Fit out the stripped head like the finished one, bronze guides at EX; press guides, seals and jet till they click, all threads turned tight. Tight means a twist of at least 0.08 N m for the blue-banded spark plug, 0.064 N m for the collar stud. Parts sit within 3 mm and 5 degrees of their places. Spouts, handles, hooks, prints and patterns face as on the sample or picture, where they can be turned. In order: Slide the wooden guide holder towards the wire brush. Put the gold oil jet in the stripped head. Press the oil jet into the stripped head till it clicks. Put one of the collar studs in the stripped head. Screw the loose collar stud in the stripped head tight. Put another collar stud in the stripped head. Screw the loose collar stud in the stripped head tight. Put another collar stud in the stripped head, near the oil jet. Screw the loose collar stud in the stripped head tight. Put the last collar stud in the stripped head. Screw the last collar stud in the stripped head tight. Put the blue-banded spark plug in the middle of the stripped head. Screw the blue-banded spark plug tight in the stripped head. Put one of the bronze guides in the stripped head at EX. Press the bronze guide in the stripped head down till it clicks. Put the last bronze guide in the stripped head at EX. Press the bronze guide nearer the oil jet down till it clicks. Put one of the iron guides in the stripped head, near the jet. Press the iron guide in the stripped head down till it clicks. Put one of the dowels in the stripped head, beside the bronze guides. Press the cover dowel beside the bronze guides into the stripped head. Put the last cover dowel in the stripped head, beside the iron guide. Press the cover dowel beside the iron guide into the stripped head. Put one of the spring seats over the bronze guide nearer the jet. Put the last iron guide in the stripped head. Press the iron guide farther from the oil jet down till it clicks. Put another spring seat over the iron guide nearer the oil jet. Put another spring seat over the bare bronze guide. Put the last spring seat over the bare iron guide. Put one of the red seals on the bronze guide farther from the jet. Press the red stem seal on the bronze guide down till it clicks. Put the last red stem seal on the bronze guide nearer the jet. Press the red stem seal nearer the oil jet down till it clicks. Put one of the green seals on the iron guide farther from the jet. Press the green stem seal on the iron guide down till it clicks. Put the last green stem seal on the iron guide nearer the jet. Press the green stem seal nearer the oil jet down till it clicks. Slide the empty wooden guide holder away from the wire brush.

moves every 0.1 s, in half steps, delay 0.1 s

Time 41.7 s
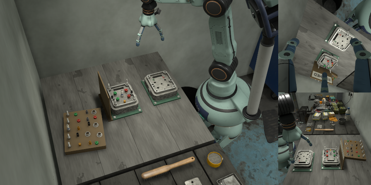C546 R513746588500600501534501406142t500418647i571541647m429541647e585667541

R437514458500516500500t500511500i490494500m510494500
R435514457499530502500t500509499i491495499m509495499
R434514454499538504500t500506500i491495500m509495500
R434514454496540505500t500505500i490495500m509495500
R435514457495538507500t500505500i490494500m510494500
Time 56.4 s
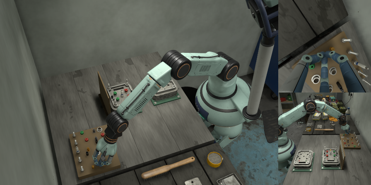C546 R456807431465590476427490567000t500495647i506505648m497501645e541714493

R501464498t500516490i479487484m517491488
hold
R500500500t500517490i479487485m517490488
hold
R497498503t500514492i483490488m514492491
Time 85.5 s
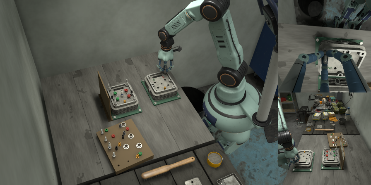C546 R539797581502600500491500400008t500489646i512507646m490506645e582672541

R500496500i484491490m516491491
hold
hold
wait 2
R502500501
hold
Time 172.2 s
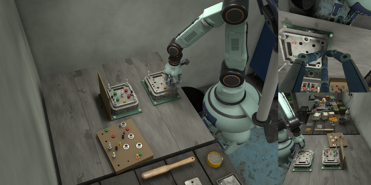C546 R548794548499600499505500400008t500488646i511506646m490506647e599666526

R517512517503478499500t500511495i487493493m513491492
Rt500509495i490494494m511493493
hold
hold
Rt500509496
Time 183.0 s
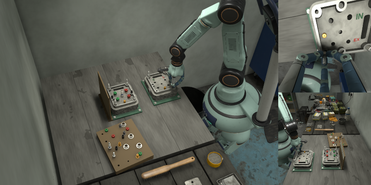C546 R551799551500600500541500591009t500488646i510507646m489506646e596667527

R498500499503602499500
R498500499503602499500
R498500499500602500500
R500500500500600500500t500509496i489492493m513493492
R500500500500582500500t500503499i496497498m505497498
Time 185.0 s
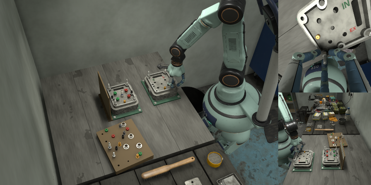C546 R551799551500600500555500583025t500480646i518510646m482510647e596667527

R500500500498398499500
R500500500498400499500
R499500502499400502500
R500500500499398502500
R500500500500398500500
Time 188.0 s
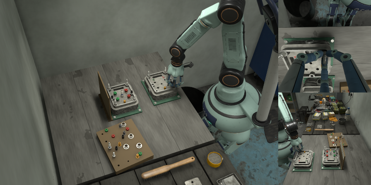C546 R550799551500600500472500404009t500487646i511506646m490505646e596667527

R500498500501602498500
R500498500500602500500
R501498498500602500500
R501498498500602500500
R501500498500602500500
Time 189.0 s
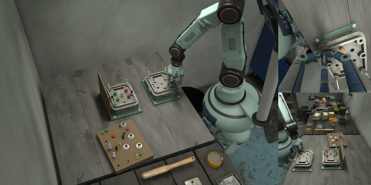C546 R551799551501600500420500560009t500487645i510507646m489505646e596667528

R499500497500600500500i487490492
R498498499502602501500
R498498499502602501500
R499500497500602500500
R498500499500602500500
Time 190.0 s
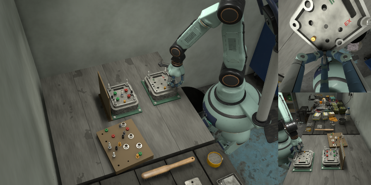C546 R551799551500600500584500554009t500487645i511507646m490506646e596667527

R498500499502600501500t500508496i489493494m512494493
R498500499502582501500t500503499i496497498m504498498
R498498499500560500500t500499500i501500500m499500500
R497500501500532500500t500497500i503501500m497501500
R500500500500510500500t500495500i504502500m496502500
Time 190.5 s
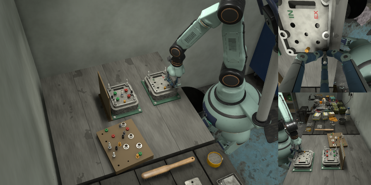C546 R551799551500600500598500482012t500486646i513507647m488507646e596667527

R500500500
Rt500498500i503502500m496502500
R500500500500494500500t500498500
R500500500500458500500
R500500500500418500500t500498501i501501500m498501500
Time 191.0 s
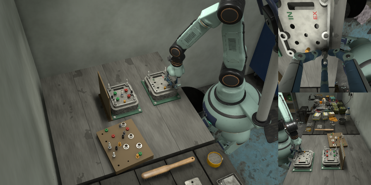C546 R550799551500600500599500487022t500482646i517510646m484509646e596667527

R500500500500402500500
R500500500500400500500
R500500500498400499500
R500500500497398501500
R500500500499398502500
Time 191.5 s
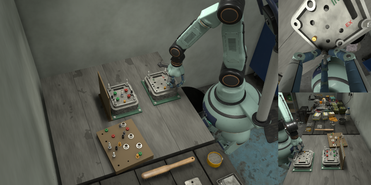C546 R550799551500600500570500571024t500480647i517510646m482510646e596667527

R500500500500398500500
R500500500500398500500
R500500500499400502500
R500500500498398499500
R500500500498398499500
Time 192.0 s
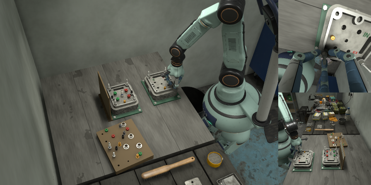C546 R550799551500600500481500598025t500480647i517510646m482510646e596667527

R500500500500400500500
R500500500499398502500
R500500500499400502500
R500500500500400500500
R500500500500398500500
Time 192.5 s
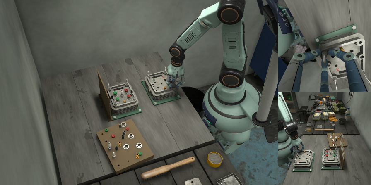C546 R550799551500600500408500540025t500480647i517510646m482510646e596667527

R500500500500398500500
R500500500500400500500
R500500500500400500500
R500500500498398499500
R500500500498398499500
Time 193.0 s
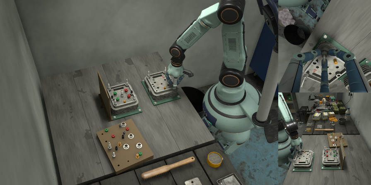C546 R550799551500600500415500447025t500480647i517510646m482510646e596667527

R500500500500398500500
R500500500499398502500
R500500500499398502500
R500500500500404500500t500505500i496497500m504498500
R500500500500418500500
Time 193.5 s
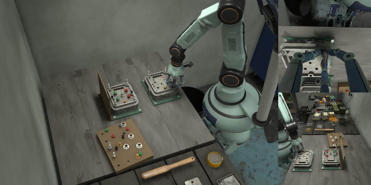C546 R550799551500600500495500400024t500480647i517510646m482510646e596667527

R500500500500438500500t500505500
R500500500500466500500t500505500i496498500m504498500
Rt500505500i496498500m504498500
Rt500501500i495498500
Ri500500499m504498500
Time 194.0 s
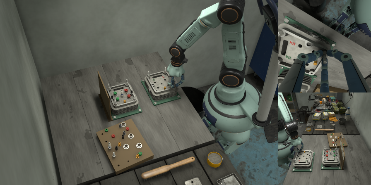C546 R550799551500600500532500405012t500487647i513508647m488507646e596667527

R500500500500508500500t500503499i498498499m501500500
R500502500500544500500t500508497i492495496m506496497
R500502500500582500500t500513494i485492492m511493493
R500500500500598500500m511493493
R501500498501600498500t500513493i485492491m513492492
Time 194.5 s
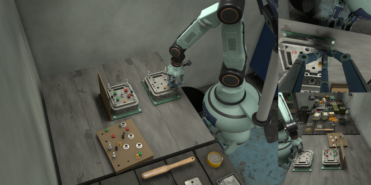C546 R550799551500600500491500400009t500488647i512507647m489506646e596667527

R501500498501602498500t500514493i484490490m514492491
R500500500500600500500i484490490m515492490
R500500500502600501500
R499500497500602500500
R499500497500602500500
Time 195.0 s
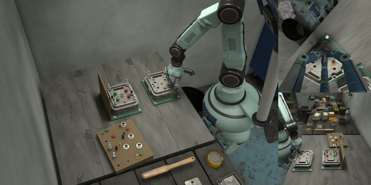C546 R551799551500600500413500450009t500488647i511507646m489505646e596667527

R498500499501602498500
R498500499501602498500
R498500499500602500500
R498500499502602501500
R498500499502600501500i486489491m516493491
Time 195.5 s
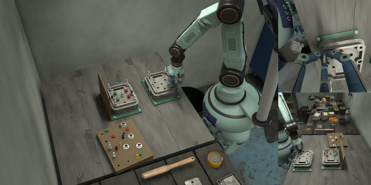C546 R551800551500600500410500544009t500488647i510507646m489505646e595667528

R498500499500600500500
R498500499500602500500
R498500499500602500500
R498500499502602501500
R498500499502602501500
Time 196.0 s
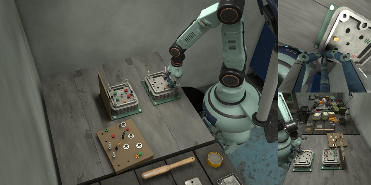C546 R551800551500600500485500599009t500488647i510507646m489506646e595667528

R498500499500602500500
R498500499500600500500
R500500500501600498500
R500500500501602498500
R500500500500602500500
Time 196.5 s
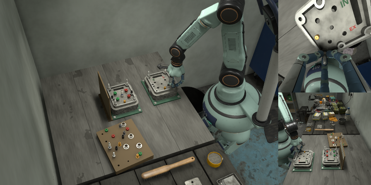C546 R551800551500600500573500569009t500488647i511507647m489506646e595667528

R500500500502600501500
R500500500503596499500t500510495i489491493m512493493
R500500500500582500500t500504498i496497498m504498498
R500500500500562500500t500499500i501501500m499501500
R500500500500534500500t500497500i502502500m497502500
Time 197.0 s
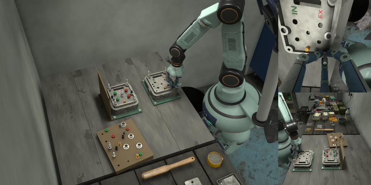C546 R551800551500600500599500490010t500488647i511507647m489506646e596667527

Rt500495500i504502500m496502500
Rt500492499i506503499m493504500
Rm496502501
Rt500497500i503501500
R500500500500490500500
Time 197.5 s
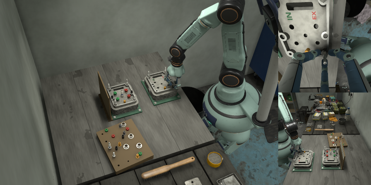C546 R551800551500600500598500481025t500479646i517511646m483510647e596667527

R500500500500454500500
R500500500500416500500
R500500500500400500500
R500500500500398500500
R500500500498400499500
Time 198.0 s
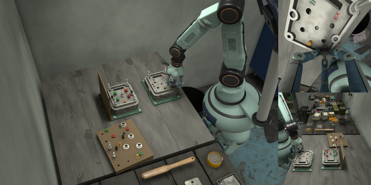C546 R551800551500600500591500542025t500480647i518511647m483510647e596667528

R500500500498400499500
R500500500499398502500
R500500500499398502500
R500500500500398500500
R500500500500398500500
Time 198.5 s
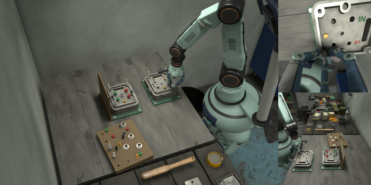C546 R551800551500600500517500599025t500480647i518511647m483510647e596667528

R500500500498398499500
R500500500498398499500
R500500500499400502500
R500500500499398502500
R500500500500398500500
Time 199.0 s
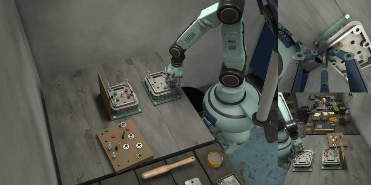C546 R551800551500600500429500570025t500480647i518511647m483510647e596667528

R500500500500398500500
R500500500500400500500
R500500500500400500500
R500500500498398499500
R500500500498398499500
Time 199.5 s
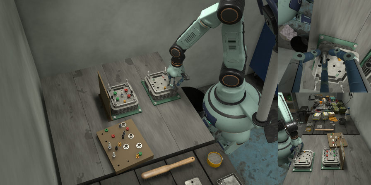C546 R551800551500600500402500481025t500480647i518511647m483510647e596667527

R500500500500400500500
R500500500500398500500
R500500500499398502500
R500500500499398502500
R500500500500398500500
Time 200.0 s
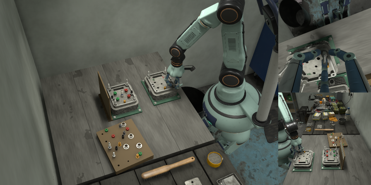C546 R551800551500600500460500408025t500480647i518511647m483510647e595667528

R500500500500404500500t500505500i496497500m505497500
R500500500500420500500
R500500500500442500500t500506500i495497500m505497500
R500500500500470500500t500505500i495497500m506497499
Rt500505500i495498500m506497500
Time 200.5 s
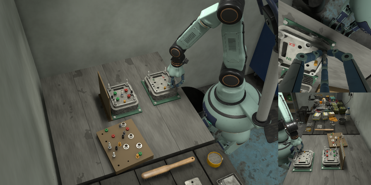C546 R551800551500600500531500405014t500485647i514508647m487507647e595667528

Rt500500499i495497500m505497500
R500500500t500505497i494497496m506496496
R500500500500510500500t500511494i487492492m513492491
R500502500500550500500t500517491i480489486m520488485
R500500500500588500500t500517491i480489486
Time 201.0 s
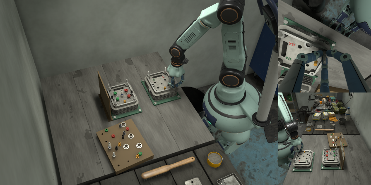C546 R551800551500600500524500403009t500487646i512506647m490506647e596667527

R500498500500602500500
R500498500500606500500i481489487
R500498500501606498500
R500498500501604498500
R500500500500606500500
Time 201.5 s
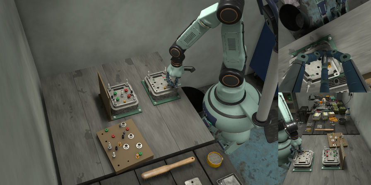C546 R550800551500600500433500425008t500487646i511506646m490506647e595667528

R501498498500606500500
R501498498500606500500
R501500498501604498500
R501498498501606498500
R499498497500606500500
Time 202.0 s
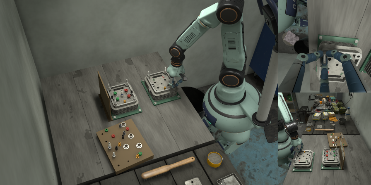C546 R551800551501600500401500517008t500488646i511506646m490506647e595667528

R499500497502604501500
R499498497500606500500
R499498497500606500500
R498500499500606500500
R498498499500606500500
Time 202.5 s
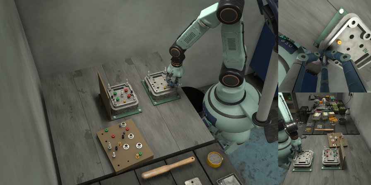C546 R551800551500600500462500592008t500488646i510507646m490506647e595667528

R498498499500606500500t500515492i483487487m521488485
R498500499503606499500
R498498499503604499500
R498498499500606500500
R498500499500606500500
